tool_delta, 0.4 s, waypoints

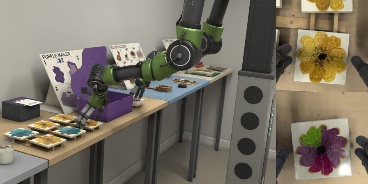R 4 455 1901, -34 93 14, 39 0 92, 116, tips 0 -67 146, 12 66 147, -12 66 147. L -173 461 1474, -33 93 16, 46 1 89, 104, tips 0 61 145, 12 -60 147, -12 -60 147. Base. Camera 491, 1 21 98, 100 -6 0

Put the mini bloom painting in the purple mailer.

R500500505500500500501i500501500m500501500 L499500505500500500501t500500500i500500500m500500500 B500500500
